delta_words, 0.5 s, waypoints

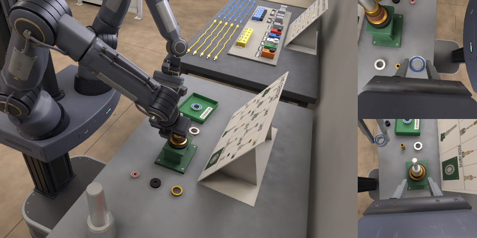R 37 607 658, 20 87 46, 92 -1 -39, 54. L -13 652 868, -19 86 -46, -92 0 38, 46. Base. Camera 747, 5 64 77, 100 -8 0

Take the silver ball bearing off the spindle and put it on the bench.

R right 15 down 22 away 36 tipaway 0 L left 4 down 75 away 14 tipaway 1 close 10 B500500500
